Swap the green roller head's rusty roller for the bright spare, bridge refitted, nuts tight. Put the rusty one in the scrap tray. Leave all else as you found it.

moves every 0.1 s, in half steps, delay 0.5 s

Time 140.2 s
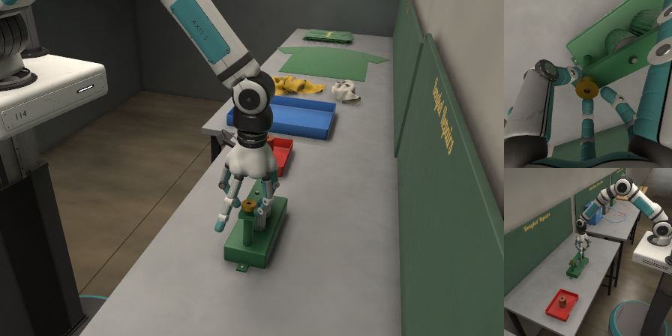C530 R503628436500600500599500488038t500473646i610464632m516522647r484522646l392465634e432494454

R498498498500394500500i501500499
R498498500500396500500
R498498500500396500500
R496496500500394500500
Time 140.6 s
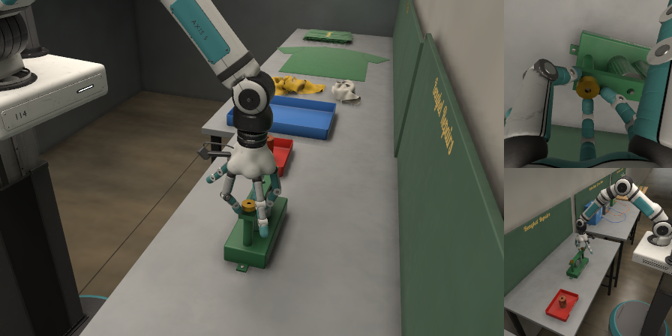C530 R503628436500600499584501555038t500473646i612464630m516522646r484522646l390465632e432494454

R496498500502394500500i502499498
R498498498502396500500t500502500i502499498m498498500r502498500l499499499
R498498498500396498500t500504500m497496500r503497500
R498498500500412498500t500504500
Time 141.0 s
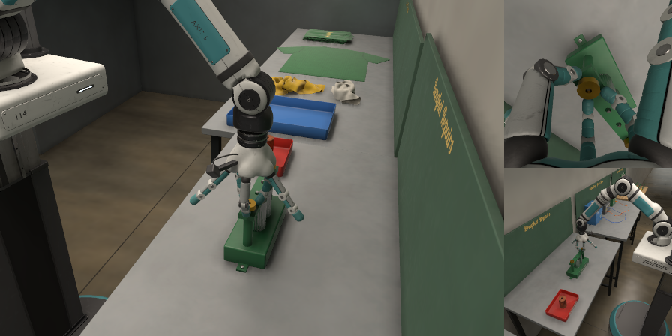C530 R503628436499600500510500600038t500473646i612464630m516522646r484522646l389464631e432494454

R496498500500452500500t500504500m497496500r503497500l499500499
Rt500504500m501499499r502496500
Rt500500501r502496500
Rt500499500m501500499r501498500
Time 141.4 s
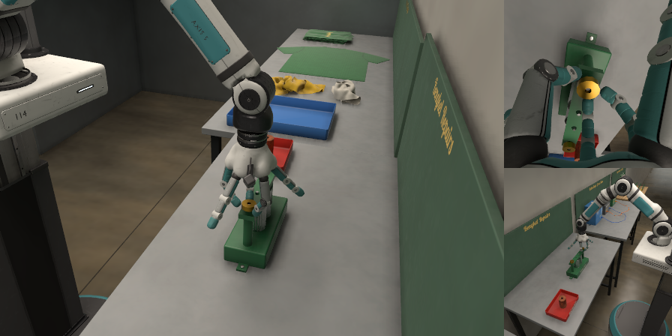C530 R503628436499600500436500577037t500473646i612463630m515521647r484522646l388464630e433494454

Rt500505497i499501501m496495498r502497498l499500499
R498498498500502500500t500508496i496502504m495492497r504495497l502501502
R498498498500536500500t500507497i493502506m496493498r503495497l505502505
R498498498500578498500t500507497m496493497r504494497l507502506
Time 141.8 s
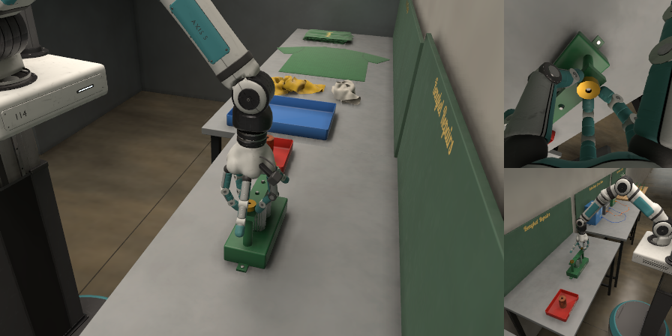C530 R503628436500600499410500544029t500477647i613463629m513519647r487518646l388464630e432494454

R498498498500600498500t500509496i494502505m494493496r504493496l507502506
R498498500500604500500t500510495i494502505m493492495r505492495l506501504
R498498500500606500500t500511495i494502505m492491495r505491495l504501503
R498498500500606500500t500512494i494502504m492490494r505491495l503501502
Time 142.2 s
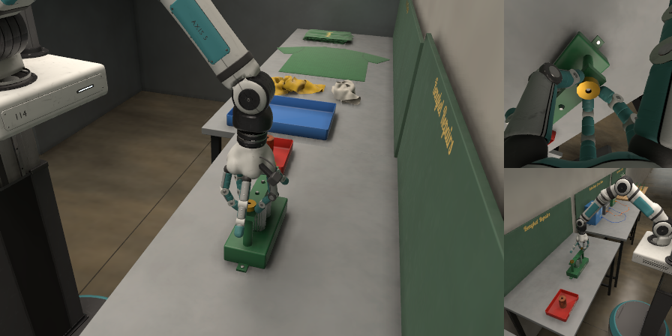C530 R503628436499600500412500548028t500478646i611464631m513518646r488518646l390465632e432494454

R496496500500604500500i497501502l504501503
R498498498500604500500l502501501
R498498500500606500500i497501502l501501501
R496496500500606500500l499500500
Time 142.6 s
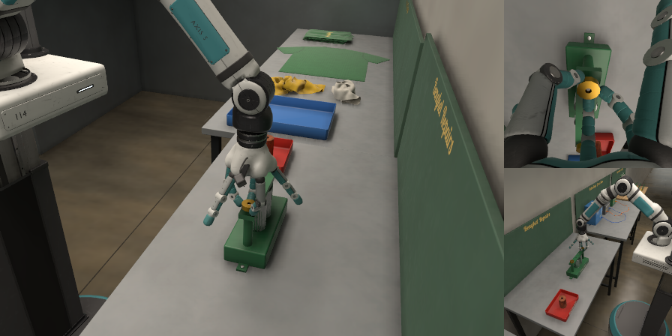C530 R503628436500600500458500591027t500479646i605466636m513518646r488517646l398467638e432494454

R498498500500606500500
R498498500500606500500
R498496500498604500500
R498498500498604500500
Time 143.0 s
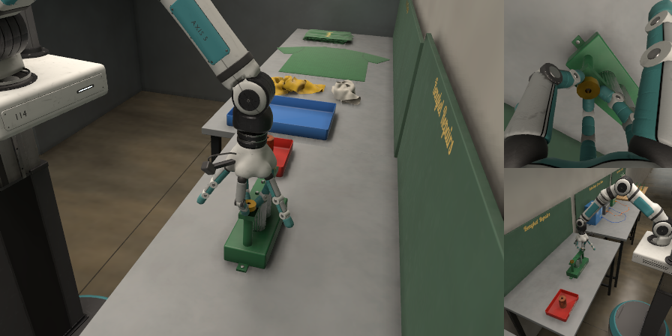C530 R503628436500600500545500589026t500479646i599468640m513517646r489517646l402468641e432494453

R498498500500606498500
R498496500500606498500
R498496500500606500500
R498498500500604500500
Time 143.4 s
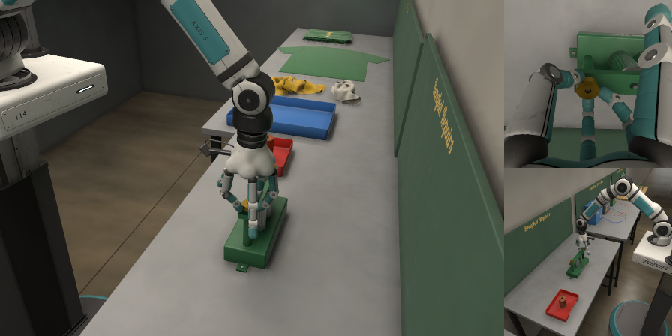C530 R503628436500600500595500530026t500479646i596469642m512517646r488517646l402468641e432494453

R498498500500604498500
R498496500500606498500
R498496500500606500500
R498498500500606500500
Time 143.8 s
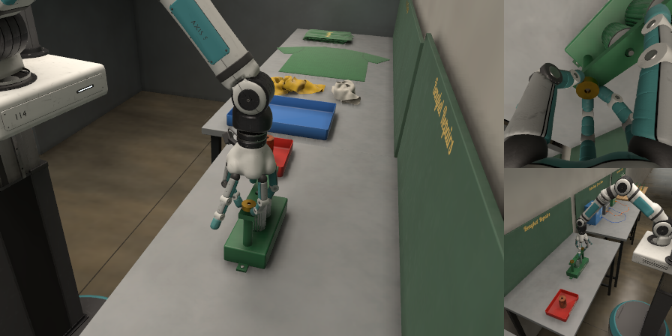C530 R503628436500600499588500453026t500479646i596469642m512517646r488517646l402468641e432494454

R498498500500606500500t500511495m493492495r505492496
R498496500500604498500t500505498m497496498r502496498l499500500
R498498500500604498500t500499500m500499500r500499500
R498498500500550500500m501500500r500500499
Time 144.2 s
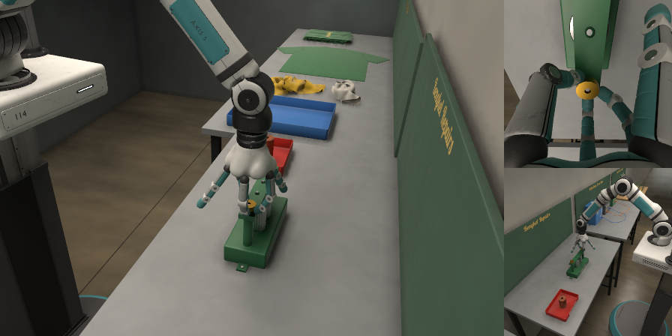C530 R503628436500600500528500404026t500479646i596469642m512517646r487517646l402468641e432494454

R498498500500466500500t500499500
R498498500500412500500t500499499m500500499r499500499l501500501
R498498500500396500500t500498500m501501499r499501500
R498498498500396500500t500497500m502502499r500503500l501500501
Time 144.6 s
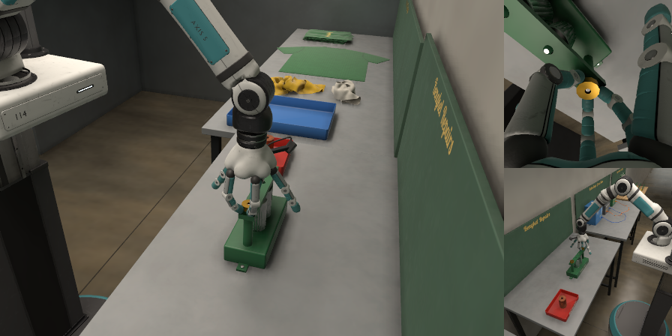C530 R503629436500600500460500408027t500479646i596469642m512518646r487517646l402468641e432494454

R496498498500396500500
R496498498500396500500
R496498500502396500500t500499500i507498495m501501501r499501500l493498495
R496498500502396500500i511496492l491497493
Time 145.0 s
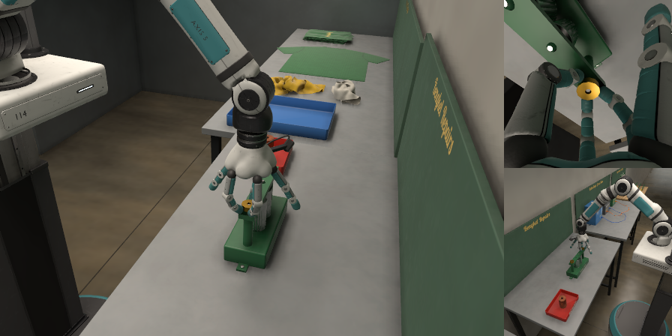C530 R503628436500600500478500403031t500477646i596469642m513519646r485519646l401468641e432494454

R498498498500396500500t500499500i512496491l493498495
R498498498500396500500i508497493m501500500l491497492
R498498500500396500500i505498495
R496498500500396500500i504499496
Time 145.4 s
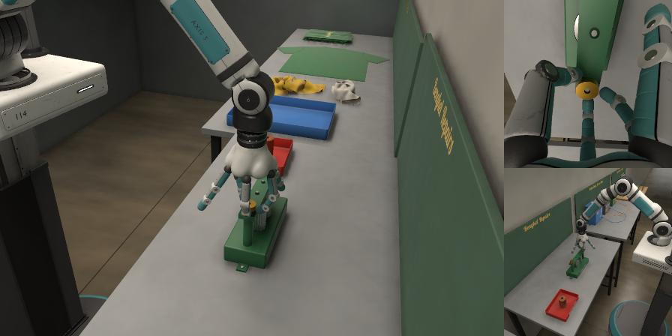C530 R503628436500600499553499415035t500474646i596469642m515521646r485521646l403469642e432494454

R496498500500396500500i502500498l494498495
R498498498500396500500
R498498498500396500500l494498495
R496498500500396500500i504499496
